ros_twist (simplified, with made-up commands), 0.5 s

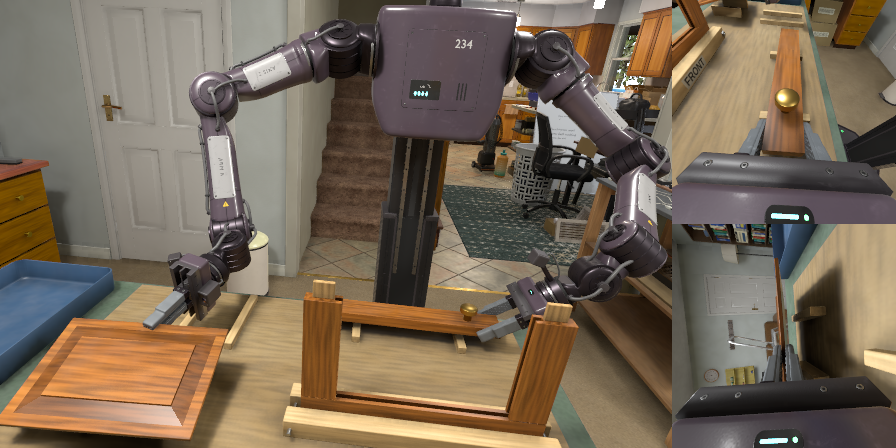R 543 -477 93, 91 -34 -22, -24 0 -97, 5. L 409 86 50, -5 -81 -59, -100 7 0, 49. Base. Camera 1075 -174 495, -93 -4 -36, -6 100 5

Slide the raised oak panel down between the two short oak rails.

right_twist: {linear: {x: 0.079, y: 0.032, z: 0.184}, angular: {x: -0.37, y: 0.10, z: 0.43}}
right_gripper: {position: 0.000}
left_twist: {linear: {x: 0.035, y: 0.017, z: 0.142}, angular: {x: -0.04, y: -0.53, z: 0.01}}
left_gripper: {position: 0.039}
cmd_vel: {linear: {x: 0.000, y: 0.000}, angular: {z: 0.000}}
